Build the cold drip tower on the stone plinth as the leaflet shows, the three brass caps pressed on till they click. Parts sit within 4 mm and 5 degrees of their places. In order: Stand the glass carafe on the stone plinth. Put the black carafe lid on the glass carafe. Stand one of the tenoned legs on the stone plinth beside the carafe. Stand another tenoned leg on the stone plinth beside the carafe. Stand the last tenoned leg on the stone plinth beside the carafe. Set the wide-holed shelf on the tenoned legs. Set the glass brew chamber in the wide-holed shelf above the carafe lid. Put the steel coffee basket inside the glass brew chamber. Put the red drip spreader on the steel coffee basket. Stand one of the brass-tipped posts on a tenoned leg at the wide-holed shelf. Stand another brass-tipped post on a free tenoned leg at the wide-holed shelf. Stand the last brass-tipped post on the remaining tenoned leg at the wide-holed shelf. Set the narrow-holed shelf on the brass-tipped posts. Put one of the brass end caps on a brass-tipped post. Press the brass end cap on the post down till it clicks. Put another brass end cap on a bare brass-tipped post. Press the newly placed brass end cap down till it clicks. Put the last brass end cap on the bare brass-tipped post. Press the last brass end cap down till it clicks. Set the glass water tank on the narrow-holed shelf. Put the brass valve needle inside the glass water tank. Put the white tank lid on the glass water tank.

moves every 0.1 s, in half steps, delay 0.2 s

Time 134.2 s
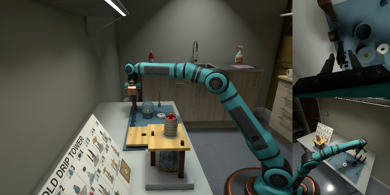C520 R476612556500600501600500500044

hold
hold
R500494498
R500476498
R502452496
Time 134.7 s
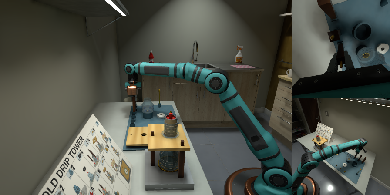C520 R476612556500600500600500500019

R504422494
R506398488
R508380476
R514372460
